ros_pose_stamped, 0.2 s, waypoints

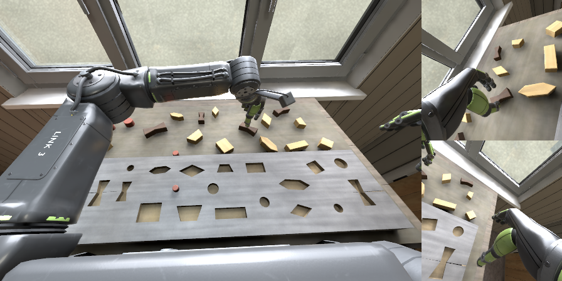R 279 -471 158, 1 0 -100, 99 -16 1, 96, tips 15 -12 123, 21 106 124, 4 106 125, -13 107 122, -28 104 102. L 467 -166 77, 0 0 -100, -78 63 0, 34, tips 15 -22 124, 24 -71 125, 6 -71 125, -10 -40 66, -22 -39 60. Base. Head -2 51. Camera 96 -6 426, 63 -2 -78, -4 -100 0
right_pose: {position: {x: 0.2787, y: -0.4714, z: 0.1584}, orientation: {x: 0.762, y: 0.647, z: 0.005, w: 0.002}}
right_gripper: {position: 0.0960}
right_thumb: {thumb_x: 0.0149, thumb_y: -0.0120, thumb_z: 0.1231}
right_index: {index_x: 0.0211, index_y: 0.1057, index_z: 0.1242}
right_middle: {middle_x: 0.0039, middle_y: 0.1063, middle_z: 0.1253}
right_ring: {ring_x: -0.0125, ring_y: 0.1067, ring_z: 0.1216}
right_little: {little_x: -0.0281, little_y: 0.1044, little_z: 0.1022}
left_pose: {position: {x: 0.4665, y: -0.1663, z: 0.0767}, orientation: {x: -0.431, y: 0.903, z: 0.000, w: 0.000}}
left_gripper: {position: 0.0338}
left_thumb: {thumb_x: 0.0152, thumb_y: -0.0221, thumb_z: 0.1242}
left_index: {index_x: 0.0239, index_y: -0.0710, index_z: 0.1252}
left_middle: {middle_x: 0.0064, middle_y: -0.0708, middle_z: 0.1249}
left_ring: {ring_x: -0.0097, ring_y: -0.0404, ring_z: 0.0662}
left_little: {little_x: -0.0216, little_y: -0.0394, little_z: 0.0598}
base: {forward: 0.0000, left: 0.0000, turn_left: 0.000}
head: {pan: -0.041, tilt: 0.893}

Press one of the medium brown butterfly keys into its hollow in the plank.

right_pose: {position: {x: 0.2789, y: -0.4713, z: 0.1585}, orientation: {x: 0.762, y: 0.647, z: 0.005, w: 0.002}}
left_pose: {position: {x: 0.4663, y: -0.1660, z: 0.0733}, orientation: {x: -0.430, y: 0.903, z: -0.001, w: 0.001}}
left_gripper: {position: 0.0339}
left_thumb: {thumb_x: 0.0151, thumb_y: -0.0217, thumb_z: 0.1243}
left_little: {little_x: -0.0215, little_y: -0.0394, little_z: 0.0599}
